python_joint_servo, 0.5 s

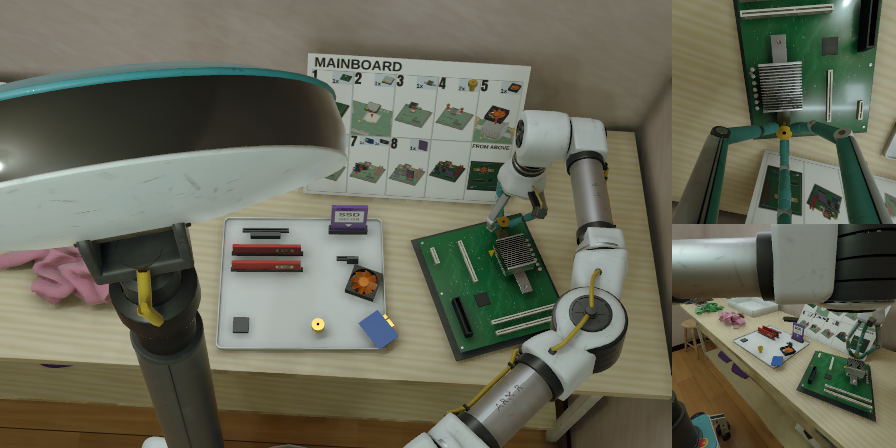R joints 103 45 -107 53 -79 84 104, 691 -383 69, 0 1 -100, 14 99 0, 18, tips 0 -15 199, 13 9 199, -13 8 199. Torso joints 280. Base. Camera -144 -150 1472, 48 6 -88, 17 -99 3
arm.servo_j([1.797, 0.790, -1.865, 0.925, -1.375, 1.466, 1.821])
arm.gripper.move(0.018)
arm.move_thumb(0.000, -0.015, 0.199)
arm.move_index(0.013, 0.009, 0.199)
arm.move_middle(-0.013, 0.008, 0.199)
torso.move(0.280)
base.move(0.000, 0.000, 0.000)

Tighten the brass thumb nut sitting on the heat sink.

arm.servo_j([1.796, 0.784, -1.882, 0.917, -1.366, 1.459, 2.554])
arm.gripper.move(0.005)
arm.move_thumb(0.000, -0.015, 0.198)
arm.move_index(0.012, 0.008, 0.199)
arm.move_middle(-0.011, 0.007, 0.199)
torso.move(0.282)
